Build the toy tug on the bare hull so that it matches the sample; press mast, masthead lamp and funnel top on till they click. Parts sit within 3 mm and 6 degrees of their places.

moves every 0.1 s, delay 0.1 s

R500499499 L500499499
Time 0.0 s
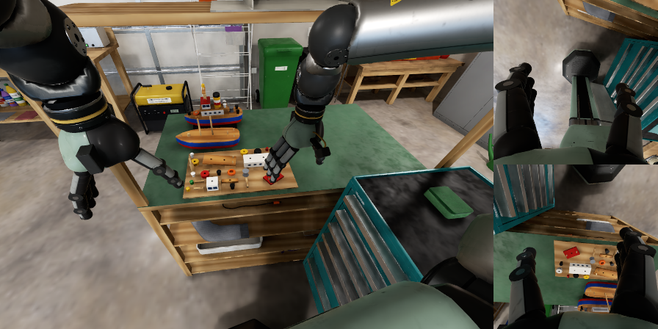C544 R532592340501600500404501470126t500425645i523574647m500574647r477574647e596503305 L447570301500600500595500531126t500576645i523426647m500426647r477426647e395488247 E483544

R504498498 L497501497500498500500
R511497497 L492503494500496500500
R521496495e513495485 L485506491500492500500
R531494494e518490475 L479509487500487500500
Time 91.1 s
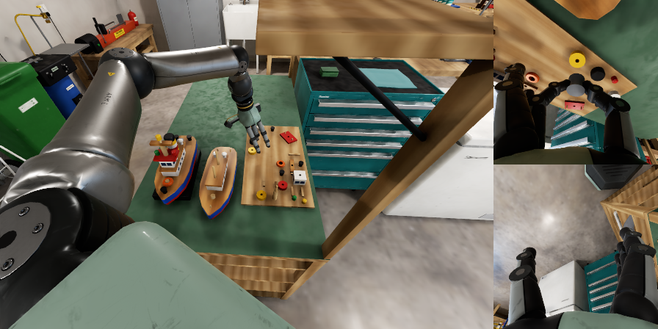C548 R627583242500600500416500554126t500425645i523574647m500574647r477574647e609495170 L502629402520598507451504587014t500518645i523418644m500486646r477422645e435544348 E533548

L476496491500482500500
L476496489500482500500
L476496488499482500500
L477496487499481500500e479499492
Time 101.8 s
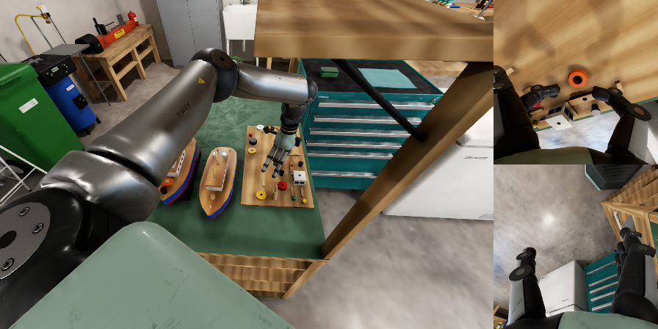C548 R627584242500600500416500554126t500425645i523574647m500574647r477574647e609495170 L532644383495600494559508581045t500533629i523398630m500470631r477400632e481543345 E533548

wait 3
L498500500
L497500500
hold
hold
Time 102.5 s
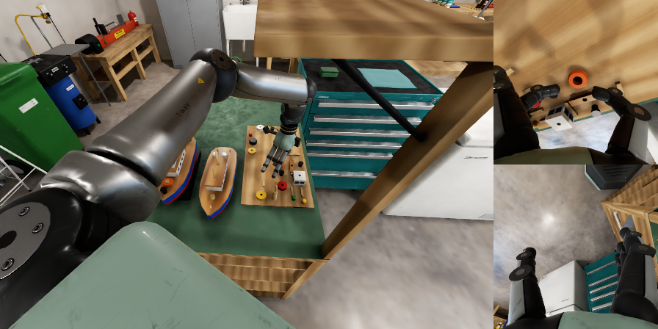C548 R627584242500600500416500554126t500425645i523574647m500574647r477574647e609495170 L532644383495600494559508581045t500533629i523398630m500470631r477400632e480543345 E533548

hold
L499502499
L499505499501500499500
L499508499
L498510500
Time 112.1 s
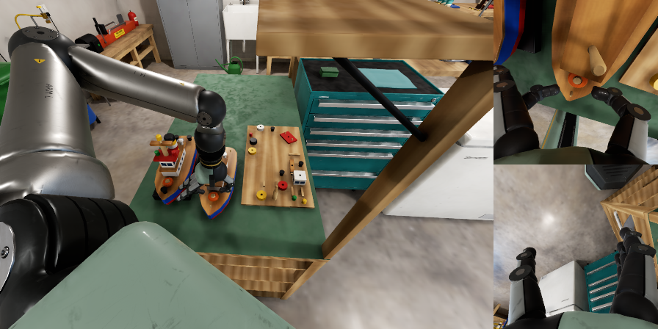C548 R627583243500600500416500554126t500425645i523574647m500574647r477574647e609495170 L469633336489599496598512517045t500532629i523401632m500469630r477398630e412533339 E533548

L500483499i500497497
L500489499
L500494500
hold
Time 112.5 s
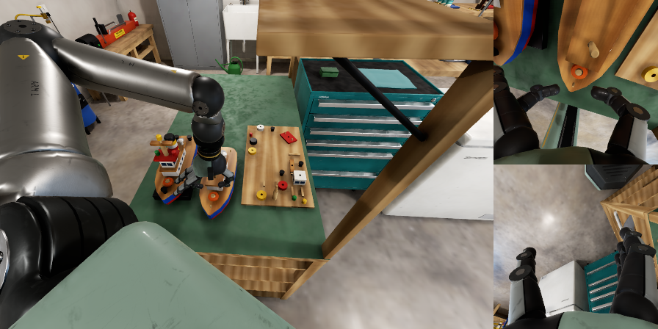C548 R627583243500600500416500554126t500425645i523574647m500574647r477574647e609495171 L469627336489599496598512517045t500532629i523398629m500469630r477398629e410531337 E533548

L499499499
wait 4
L500500499
hold
hold
Lt500501500
Lt500505506m500495506
Lt500518514m500482514
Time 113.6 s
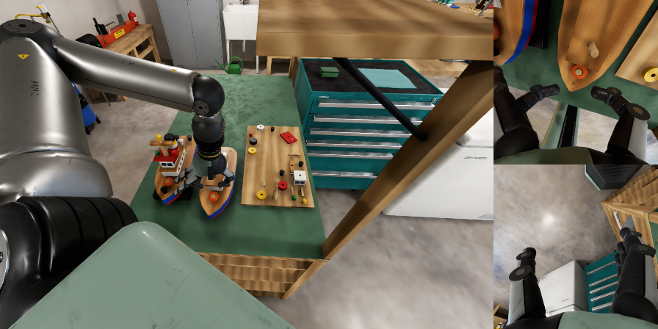C548 R627583243500600500416500554126t500425645i523574647m500574647r477574647e609495171 L469627336489599496598512517045t500532629i523397629m500469630r477398629e410531337 E533548

Lt500533516m500467516
Lt500537510m500464509
Lm500476503
Lt500515499m500489500
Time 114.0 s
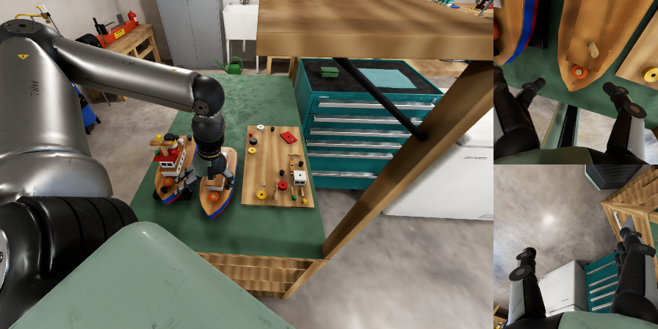C548 R627583243500600500416500554126t500425645i523574647m500574647r477574647e609495171 L469627336489599496598512517105t500560646i523397629m500437647r477398629e410531337 E533548

Lt500506499m500497500
hold
L501499500499500500500t500498500m500501500
L505497502499497500500t500494500m500505500
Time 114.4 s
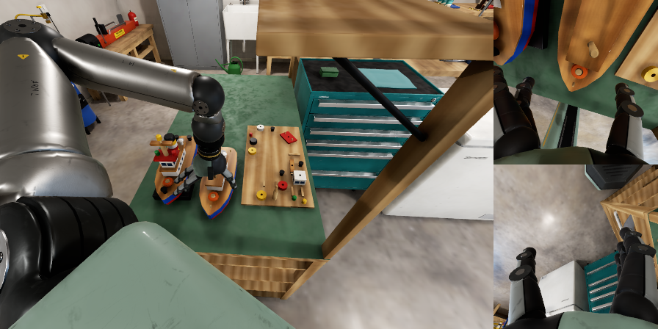C548 R627583243500600500416500554126t500425645i523574647m500574647r477574647e609495171 L470626336489599495598512517126t500575645i523397629m500427647r477398629e410531337 E533548

L511494505498494499500t500491500m500508500
L519493510497490498500t500490500m500510500e515492505
L526494514496487498500t500490499m500510499e521492508
L530495516496485497500t500492499m500510499e522495508
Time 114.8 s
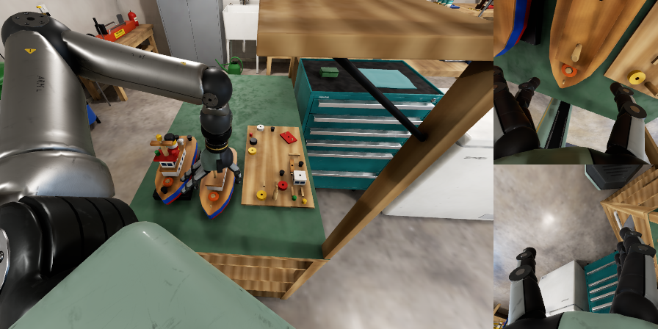C548 R627583243500600500416500554126t500425645i523574647m500574647r477574647e609495171 L476624340491599491595511528111t500565646i523397629m500436647r477398629e414529339 E533548

L532496517496483497500t500494500m500510500e521497508
L531496517496483496500t500495500m500511500e521501508
L531497517496483496500t500494500m500511500e519502508
L531498516496484495500t500492500m500512500e519504507
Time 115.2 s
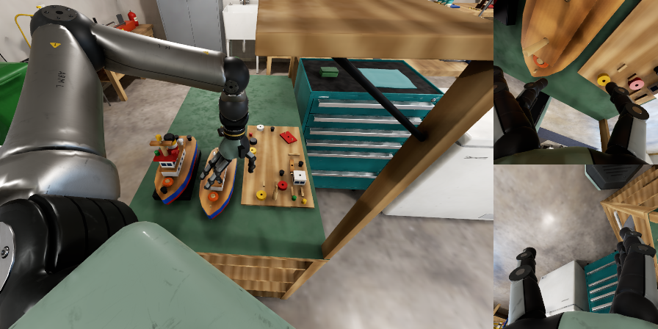C548 R627583243500600500416500554126t500425645i523574647m500574647r477574647e609495170 L492623349500598482584510553088t500557645i523397629m500451647r477398629e425528343 E533548

L531499516496484495500t500492500m500512500e516504506
L531500517497483495500t500492500m500512500
L530501517498484495500t500492500m500512500
L530503516498484495500t500491500m500512500
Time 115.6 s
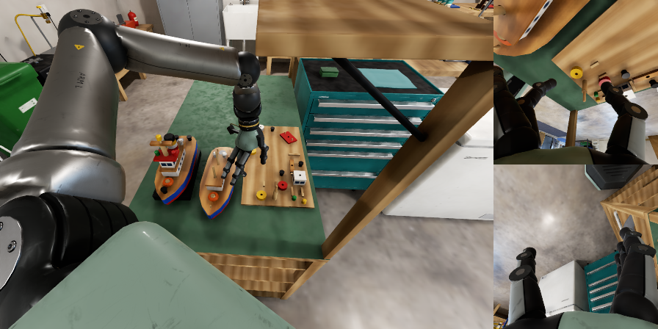C548 R627583243500600500416500554126t500425645i523574647m500574647r477574647e609495170 L504623355510597478571508570069t500550645i523397629m500463647r477398629e431529345 E533548

L531504516497483494500t500491500m500511500
L531506516498483494500t500491500m500505500
L531508516499484494500t500491500m500504500
L530513516499484494500t500490500
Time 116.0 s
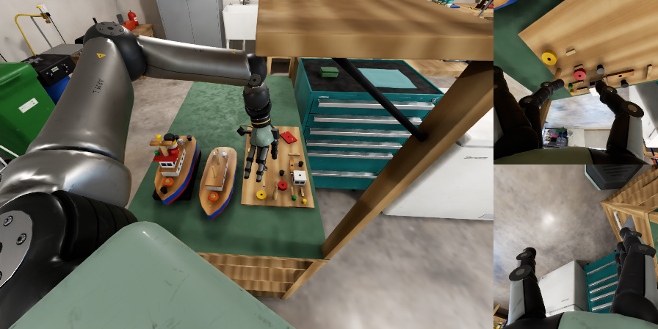C548 R627583242500600500416500554126t500425645i523574647m500574647r477574647e609495170 L518625363523595479552506585049t500540645i523397629m500474647r477398629e436534347 E533548

L528517515499484494500t500489500
L522521511499488496500t500498499m500503499
L514522507500492497500t500496499i500503502m500508498r500502502e510514503
L507518503t500497500i500500501m500499500r500499500e505509502
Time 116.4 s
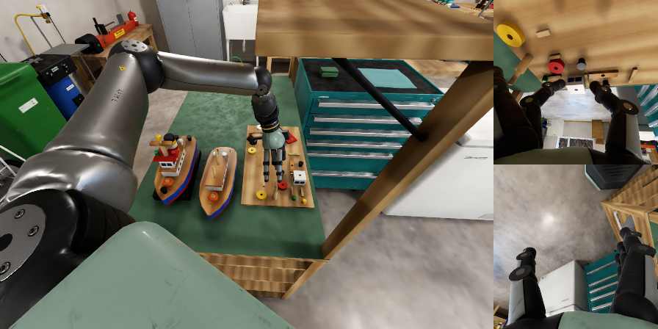C548 R627583242500600500416500554126t500425645i523574647m500574647r477574647e609495170 L530635369533593483533505594036t500532645i523398629m500478646r477398629e443542350 E533548

L502510500t500495500m500498501
L499504499t500495500i500498499m500496501
L499500500500499499500t500497499i500500501m500504499r500501501
L499499500t500498500i500499500m500499500r500499499
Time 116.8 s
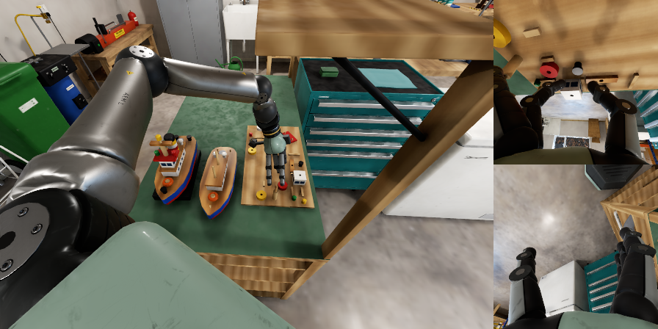C548 R627583242500600500416500554126t500425645i523574647m500574647r477574647e609495170 L531638370534593484532505595034t500528645i523397629m500476647r477398630e444544350 E533548

Lr500499499
L499500499
L499503499
L499506499
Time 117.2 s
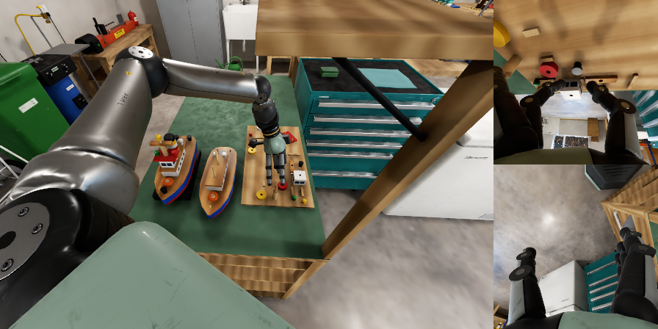C548 R627583242500600500416500554126t500425645i523574647m500574647r477574647e609495170 L531638370535592484531505595033t500526645i523397629m500476646r477399630e443544350 E533548

L499509498501500501500
L499511498
L499511499r500498498
L499509500
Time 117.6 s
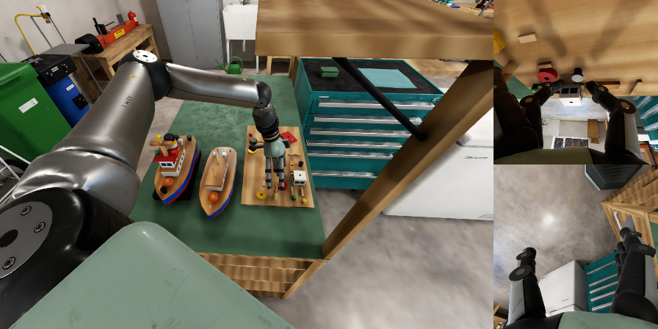C548 R627583242500600500416500554126t500425645i523574647m500574647r477574647e609495170 L531643370534593485531504595033t500526645i523397629m500476646r477399630e444546350 E533548

L500507499
L500504499
L499501499
L499500499
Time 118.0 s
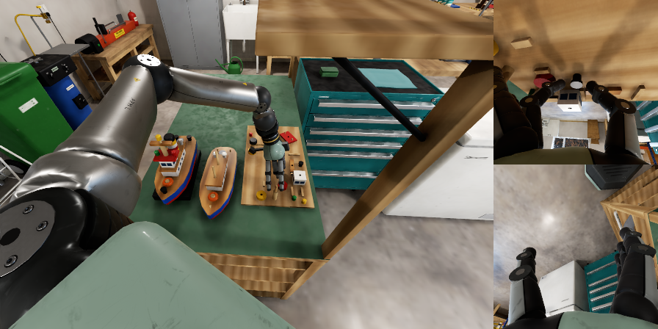C548 R627583242500600500416500554126t500425645i523574647m500574647r477574647e609495170 L531645370534593485531504595033t500526645i523397629m500476646r477399631e445548350 E533548

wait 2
Lt500498500m500501500r500498498
Lt500495500m500505500
L499499500
Lt500495500m500505500r500498498
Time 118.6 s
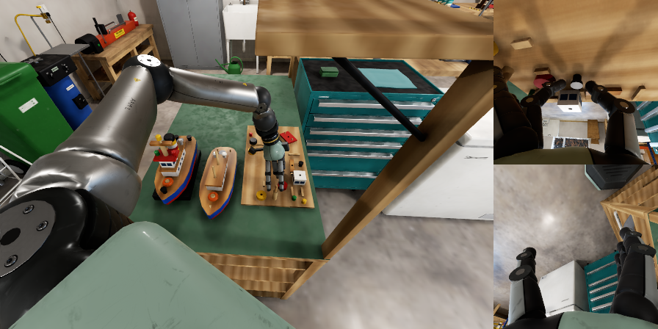C548 R627583242500600500416500554126t500425645i523574647m500574647r477574647e609495170 L531646370534593485531504595028t500524645i523397629m500478646r477399631e445548350 E533548

Lt500495500m500505500
L499499499t500495500m500505500
Lt500495500m500505500
Lt500495500m500505500
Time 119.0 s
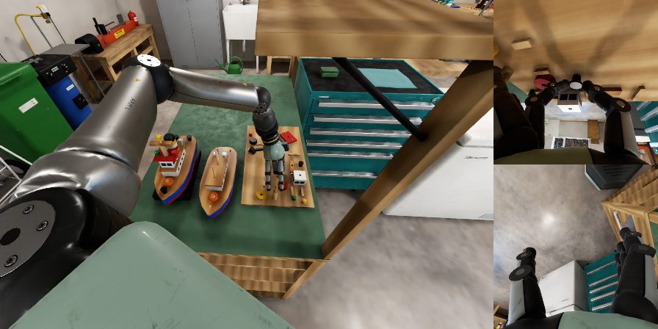C548 R627583242500600500416500554126t500425645i523574647m500574647r477574647e609495170 L531646370534593485531504595017t500518645i523397629m500483647r477400632e445548350 E533548

Lt500498499i500501501m500504498r500498498
Lt500495498i500505504m500509496r500501500
Li500506505m500510495r500505504
Lt500493497i500506505m500510496r500506505
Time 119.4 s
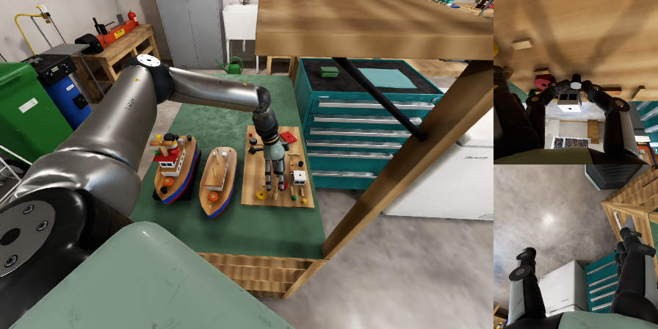C548 R627583242500600500416500554126t500425645i523574647m500574647r477574647e609495170 L531646370534593485531504595016t500518645i523400631m500485646r477402634e445548350 E533548

Li500506505r500505504
Li500506505m500509497r500503502
Li500507505r500503502
Li500507504
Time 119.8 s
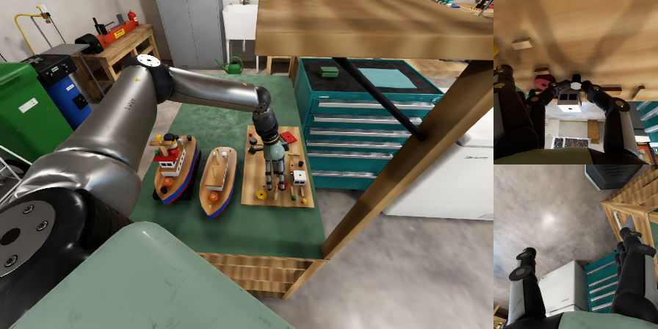C548 R627583242500600500416500554126t500425645i523574647m500574647r477574647e609495170 L531646370534593485531504595015t500517645i523407637m500485646r477410639e445548350 E533548

Li500507504r500503502
Li500507504m500510497
Li500507504
Li500507504
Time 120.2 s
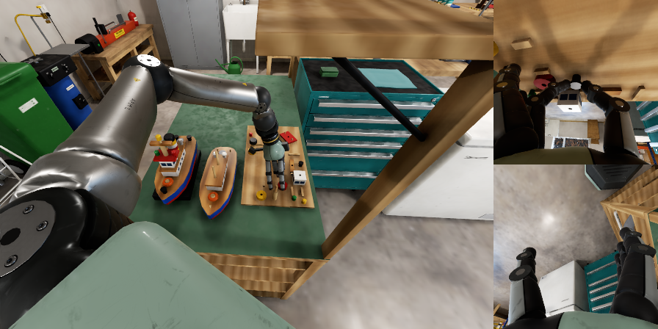C548 R627583242500600500416500554126t500425645i523574647m500574647r477574647e609495170 L531646370534593485531504595015t500517645i523415642m500485646r477412641e445548350 E533548

L499498500
L498492502
L496486505500497500500
L490484513500492499500
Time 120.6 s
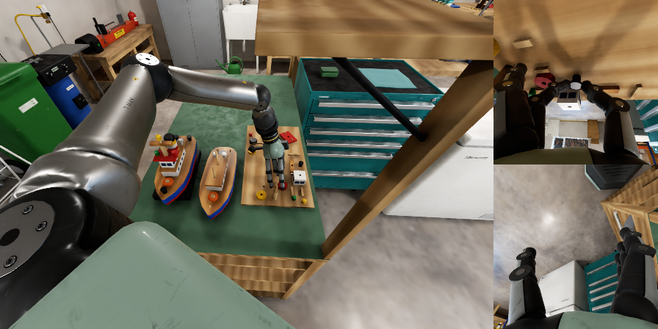C548 R627583242500600500416500554126t500425645i523574647m500574647r477574647e609495170 L531644371534593485531504595015t500517645i523421645m500485646r477413641e444547350 E533548

L484485522500487500500
L480487526500484500500
L479488524500483500500
L477488522500483500500e481496497
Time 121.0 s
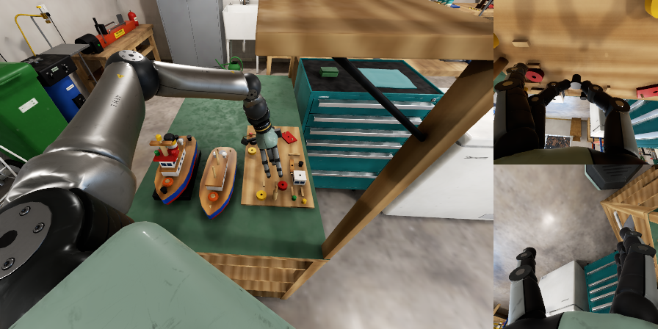C548 R627583242500600500416500554126t500425645i523574647m500574647r477574647e609495170 L524638380537593492511504599015t500517645i523421645m500485646r477413641e438545349 E533548

L477488520500483500500e482495496
L476489517500483500500
L474490514500483500500
L474490513501483500500
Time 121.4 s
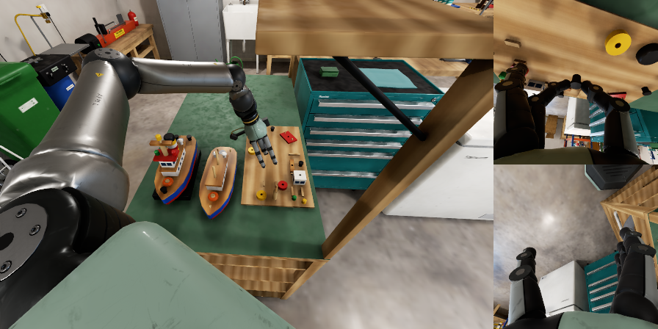C548 R627583242500600500416500554126t500425645i523574647m500574647r477574647e609495170 L512632390538593503481504598015t500517645i523421645m500485646r477413641e426544347 E533548

L473491510500483500500
L472491507500483500500
L471492505500483500500
L470493503500483500500
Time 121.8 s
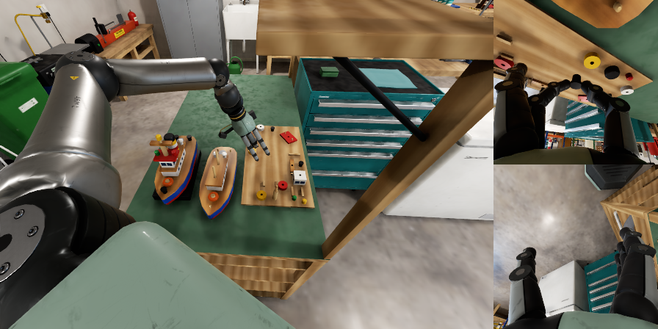C548 R627583242500600500416500554126t500425645i523574647m500574647r477574647e609495170 L502629393536593512460504591015t500517645i523421645m500485646r477413641e419544344 E533548

L468494500500483500500
L468496497500483500500
L468498496500484500500
L473502495500486500500e483500489
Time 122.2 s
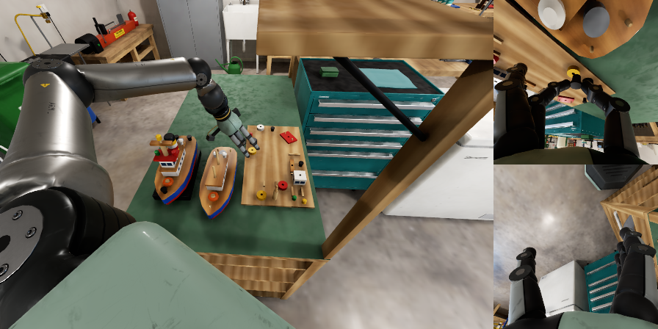C548 R627583243500600500416500554126t500425645i523574647m500574647r477574647e609495170 L488627393532592521437504578015t500517645i523421645m500485646r477413641e407546338 E533548

L479505495500489501500e487502492
L487506496500493501500e492503495
L493507497500497500500
hold
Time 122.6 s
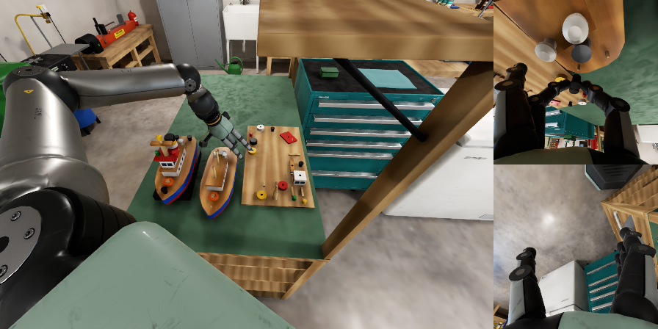C548 R627583243500600500416500554126t500425645i523574647m500574647r477574647e609495171 L480630392528593525427504568015t500517644i523421645m500485646r477413641e401547334 E533548

L499500499
hold
hold
L500501499
L500503499499500499500
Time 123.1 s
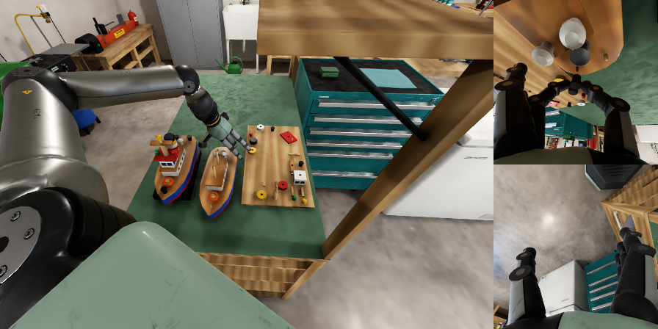C548 R627583243500600500416500554126t500425645i523574647m500574647r477574647e609495170 L480631392528593525427504568015t500517644i523421645m500485646r477413641e400547334 E533548

L500504499
L500505500499500499500
L500505499
L500504499
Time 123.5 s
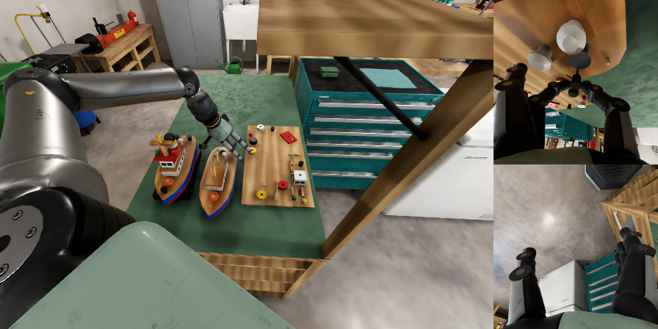C548 R627583243500600500416500554126t500425645i523574647m500574647r477574647e609495170 L480633392530593524427506568015t500517644i523421645m500485646r477413641e400548334 E533548

L500504499
L500505499
L499505499
L499505499
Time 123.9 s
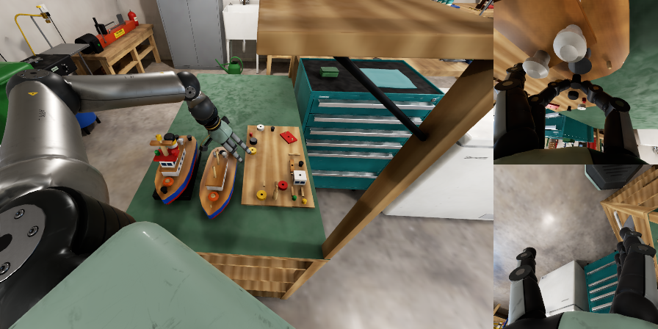C548 R627583243500600500416500554126t500425645i523574647m500574647r477574647e609495170 L480636392530593524427506568015t500517644i523421645m500485646r477413641e401549334 E533548

L500504499
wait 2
Lt500496499i500501500m500507498
Lt500499500i500501500m500502500
Lt500501500i500499500m500499500
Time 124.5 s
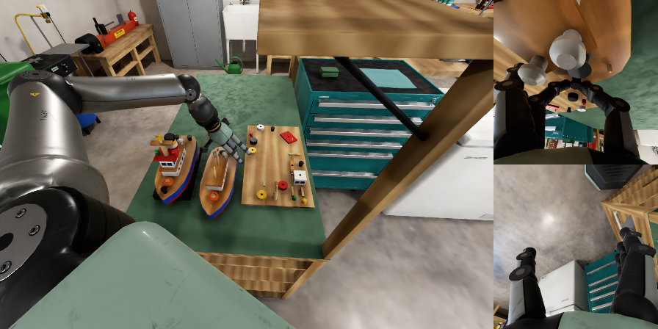C548 R627583243500600500416500554126t500425645i523574647m500574647r477574647e609495171 L480637392530593524427506568016t500518645i523422645m500484647r477413641e401549334 E533548

Li500499500
Lt500501500m500499500
Lt500501500m500499500
Lt500504500m500496500
Lt500508500i500491495m500493500r500494496
Lt500507500i500484490m500493500r500492494
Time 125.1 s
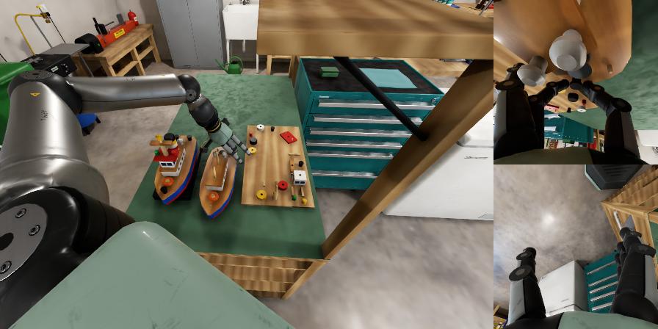C548 R627583243500600500416500554126t500425645i523574647m500574647r477574647e609495170 L480637392530593524427506568022t500521645i523420645m500481647r477413641e401549334 E533548

Lt500504500i500483489
Li500488491r500496497
Li500491493r500489491
L499497499i500494495
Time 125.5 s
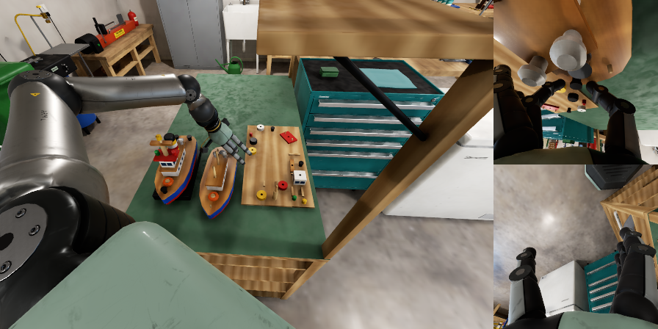C548 R627583243500600500416500554126t500425645i523574647m500574647r477574647e609495170 L480637392530593524427506568033t500526645i523403634m500475647r477407637e401549334 E533548

L500488499r500493494
L504479498499498500500i500498498r500497497
L513473497497492502500
L521474496495488504500
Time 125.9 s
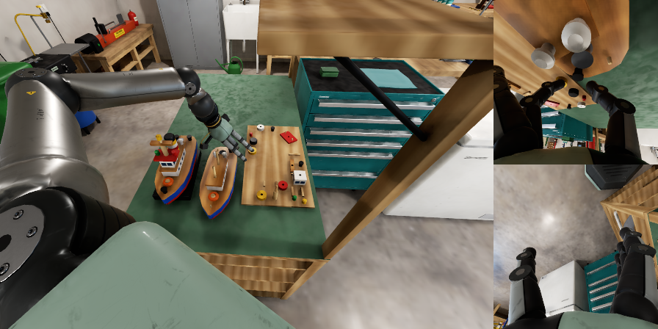C548 R627583243500600500416500554126t500425645i523574647m500574647r477574647e609495170 L481631392529593523425507566033t500526645i523398630m500475647r477398630e401548334 E533548

L527480496494486505500e536483520
L528488495494484505500e541485520
L527492495493484504500e543488518
L526494495492484504500e542488515
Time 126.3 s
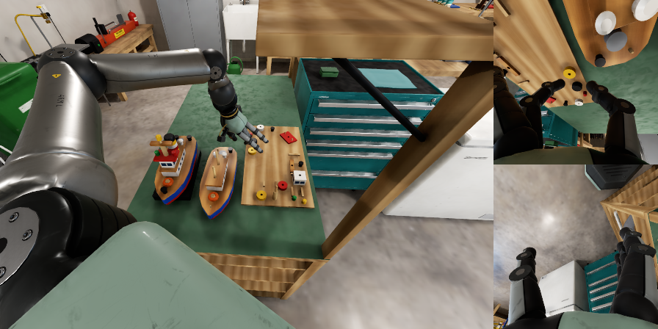C548 R627583243500600500416500554126t500425645i523574647m500574647r477574647e609495170 L494624390516597519410506544033t500526645i523398629m500475647r477397629e418541343 E533548

L526496495493484503500e542487512
L526498495493485503500e544488510
L526499496492485502500e543487507
L526500496492484502500e542490505
